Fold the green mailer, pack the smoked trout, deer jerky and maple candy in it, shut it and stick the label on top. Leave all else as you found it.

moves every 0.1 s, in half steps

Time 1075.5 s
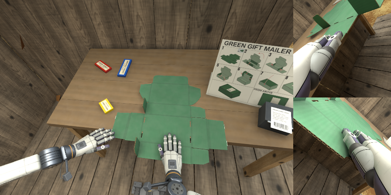C553 R502698307502593537504463593033t555604574i526647592m505658596r482649592l460624583e576661230 L417688316525595518423531445026t556396574i527359599m505351606r483356599l460377585e319626257

Rt500499501i502495507m499487514r501494507l500498502 L443508441496508502500m499495496
Ri503494507m499486515l501497503 L451508450m500497497
Ri503494508r502494507 L470506472499504502500r500501500
Rt502499501m500485515r502492509l501497503 Lr500501500
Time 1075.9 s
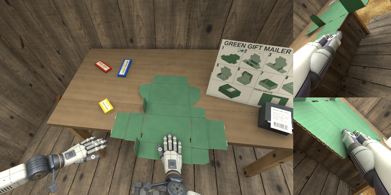C553 R502698307502593537504463593033t555604574i526647593m505657597r482648594l460623584e576661230 L408689307524595517420530447029t555396574i527357597m504347603r483360603l460377585e314622243

Ri503494507m499485516r502491509 Lr499496495
Ri503493507m499485516r502491510l500498502
Rt499500500i503493507m499484516
Ri503492508m499483517 L506522506500496500500
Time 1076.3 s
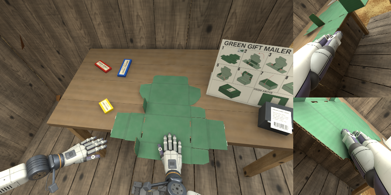C553 R502697307502593538504462593032t556603575i526645594m505656599r482646595l460622585e576661230 L408690307524596517420529447029t555396574i527357597m504347602r483358601l460377585e314622244

Rt499501500m499482517r502491510 L515548510501494498500r500501500
Ri503492508m499482517r502490510 L524558515499494497500r500497496
Ri503492508m499482517l500499502 L530546524499496497500
Ri503492509m499482517 L533524535501496498500
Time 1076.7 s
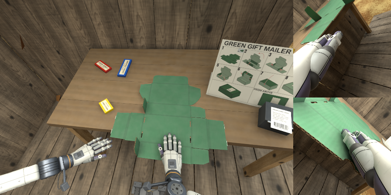C553 R502697307502593538504462592031t555604575i526644595m505655600r482645596l460622586e576661231 L413700311525595518423531444029t555396574i527357597m504347602r483358602l460377585e317627251

Ri503492509m499481517r502491510 L533502542
L525480532
L510464518
Rm498481517l501500500 L503450507499502502500r500501500
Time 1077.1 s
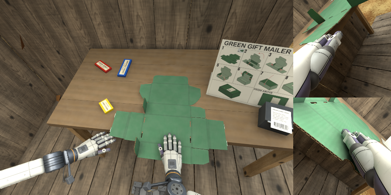C553 R502697307502592538504462592030t555604575i526644596m505654601r482645597l460621587e576661231 L417695316525595518423531444029t555396574i527357597m505347603r483358601l460377585e320628257

Ri504492508 L503442502m499499499r500497496
Rl500501499 L511438502499502502500
Rr502492508 L515436502498504503500
Rm498481517 L522432502
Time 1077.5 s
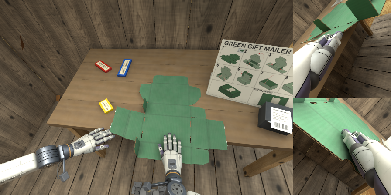C553 R502697307502592538504462592030t555604575i527644597m505654601r482645597l460622586e576661231 L419683316524596517422529445029t555396574i527357597m504347603r483358601l460377585e319624256

Rl500500499 L531430500499506502500m500498498
Rr503491509 L542432500499508502500
Ri504492509m498480518 L550436503498508503500m501498497e522484544
L559444504498510503500m501498497e529480556
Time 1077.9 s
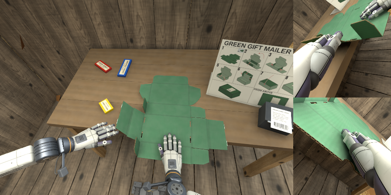C553 R502697307502592538504462592030t555604575i527644597m505654601r482645597l460622585e576661230 L428667315522596514418527449029t555396574i527357597m504347603r483358601l460377585e322621262

Ri504492508 L564452503499512502500
L572466502499512502500r500501500
Ri504493507 L577480501498510499500r499497496
Ri504492507r502491508 L578494499500508500500
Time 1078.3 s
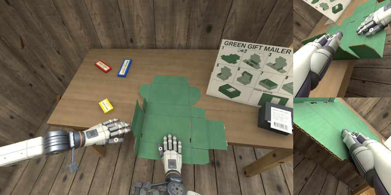C553 R502697307502592538504462592030t555604575i527644597m505654601r482645598l460622585e576661230 L443661315523597512414526455030t555396574i527357597m504346601r483359603l460377585e330619275

L577504498500506500500m501499499
Ri503492508 L574514495
Ri503491508m497479518r502490509 L568520493m501500500r500497496e555510548
Rr502491509 L527508498
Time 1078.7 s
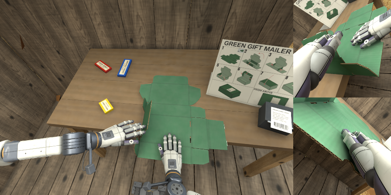C553 R502697308502592538504462592029t555604575i527643597m505654602r482644597l460622585e576661230 L457663313523597511413526457030t555396574i527357597m504345600r483358601l460377585e342620287

Rr502492509 L472490506499502502500m501501501
Ri503490509 L436474512499500502500m500501501
Ri503491509r502491509 L432464511499498502500m500501501
L453452508499494502500m500501501
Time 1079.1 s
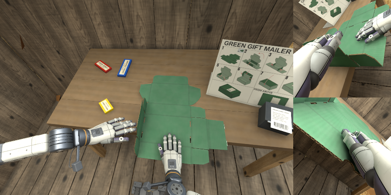C553 R502697308502592538504462592029t555604575i527643597m504653602r482644598l460622585e576661230 L445657315522597511414525456029t555396574i527357597m505347601r483358601l460377585e335617280

L480440502499488502500
Ri503491510r503492508 L525454494499480502500m500500501
L566482489500470500500e563478558
R501510494i503492508 L592504485500464500500
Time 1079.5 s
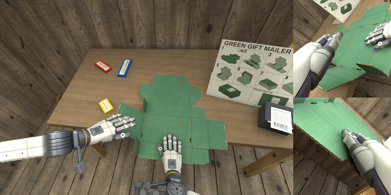C553 R502696307502592538504462592029t555604575i527643598m504653602r482644598l460622585e576661231 L452650313519597515422524442029t555396574i527357597m505346602r483358601l460377585e338613284

R503478492i503493508 L599510484501462498500m500500499
R511450490483496501500i503493507 L597514485502462497500m500500499
R525434487486490500500i502497502m498483513r501495504 L592524485502462497500m500500499e641504569
R549444481490480501500i498502497m499489507r498506494 L584544486503464499500
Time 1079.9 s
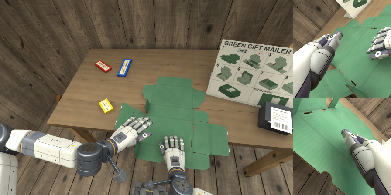C553 R505686305500595531499469595015t555604575i530635605m502633619r485636606l460622585e579654231 L472654310516597520441526424029t555396574i527357597m505347602r483358601l460377585e364613300

R570462471491470499500i497506494m501509493r498508492 L575568490503464499500
R583482465491464499500i497507493m502516488r498507493 L564586493504466498500
R586484464493462500500i499505495m502515488r499503497 L555592495504468498500e609560514
R582486467493462500500m501510491 L544588497504474498500e591558502
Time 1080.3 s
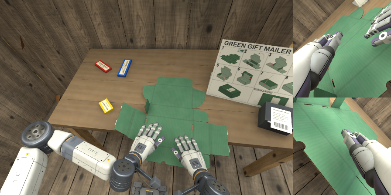C553 R521682298494597525474475593027t555604575i527643597m504648608r483645598l460622585e591634210 L484671309512596526461528412029t555396574i527357597m505347602r483358601l460377585e389623306

R580488467493464500500m500507493 L534584498506480499500e568554498
R575492471494468501500 L524576499503486499500e549550493
R571496476496472500500m500502498 L517570499503490499500e536546492
R568500479497472498500 L512562500503490499500e526538493
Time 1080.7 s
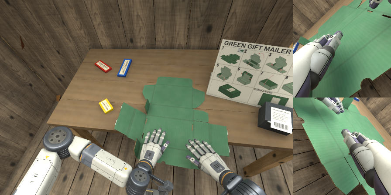C553 R537680292490598519454478586030t555604575i527644597m504654602r482645598l460622585e592620193 L489686309510595529470531410029t555396574i527357597m505347602r483358601l460377585e401634305

R568504479495472497500 L507554500
R572508479495472497500 L504546500
R575508478495470497500 L502540501
R583510477495466497500 L500540500
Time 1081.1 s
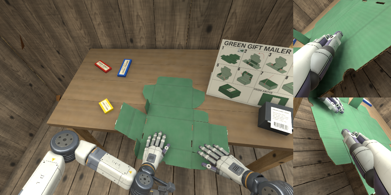C553 R552682287489598514436482575030t555604575i527644597m504654602r482645598l460622585e591616188 L490695309509595531472532409029t555396574i527357597m505346601r483356599l460377585e403640304

R591512475495462497500 L500542500m500501501
R594514474497460498500 L500536500m500501502r500500499e502512497
R589514478495464497500 L499528502492500502500m500503505r500504504
R560510488497476498500 Lm500505507r500504504l500501501
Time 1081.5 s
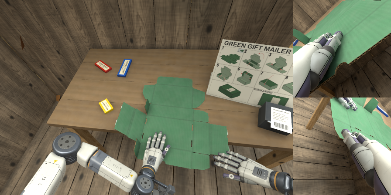C553 R571684281488599509419485557030t555604575i527644597m504654602r482645598l460622585e592617189 L491697309510593534473536411033t555396574i527353593m504342597r482352594l460377584e404642303

R523504498 L497520501i500504505m500506507r500505504
Li500505506m500506508r500505505
Lm500507508r500504503
L497520501488500504500i500506507m500508509r500505505l500501502
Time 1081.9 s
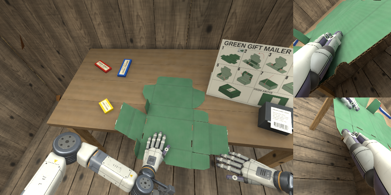C553 R572684281488599508418485555030t555604575i527644597m504654602r482645598l460622585e592617190 L491698309511593535473536411033t555396574i527353593m504342597r482352593l460377584e404642303

Li500507508m500509509r500507506
Lm500508509r501508508
Li500507509r500506507
Li500508509l500501502
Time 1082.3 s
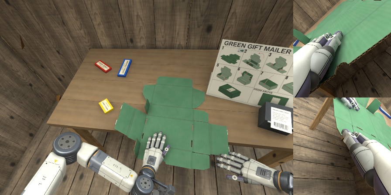C553 R572684281488599508418486555030t555604575i527644597m504654602r482645598l460622585e592617190 L491697309511593535473537411032t555396574i527354593m504343597r482353593l460376584e405642303

R502504504 Lr500506508
R503504507 Li500510510m501508510
Lm501509510l501503504
Li500510510m501510512r501507508l501504504
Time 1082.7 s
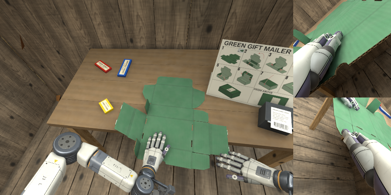C553 R572684282488599508418486555030t555604575i527644597m504654602r482645598l460622585e592618191 L491697310511593535473537411031t555396574i527355595m504344599r482354595l460377586e405642303

Li500509510m500512513r501508509l500501501
Li500509510r500506507
R496504521500506500500 Li500509510r500506507
R488506554502516504500 Li500510510r500507508
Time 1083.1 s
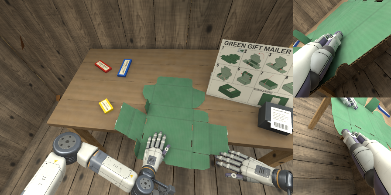C553 R572684284488599509420485558030t555604575i527644597m504654602r482645598l460622585e592618191 L491697310511593536473537411031t555396574i527356596m504345600r482354596l460378586e405642303

R481508580505524508500 Li500510510m500512512
R478510588506526509500 Ll500501500
R479510586507526507500 Li500510510m500513513
R479514583507526507500 Ll500499499
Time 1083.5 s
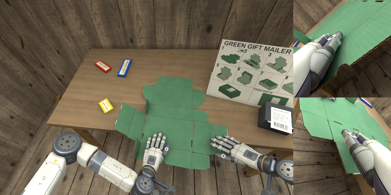C553 R567686302485598516433478571030t555604575i527644597m504654602r482645598l460622585e592624200 L491697310511593536474538411030t555396574i527356596m504345600r482355597l460378586e405642303

R482522571507522504500 Lm500513513r501507508
R486534553505516503500e498520534
R493542533503508502500e497514527 Li499510510m500514513
R498544518 Lr500506507
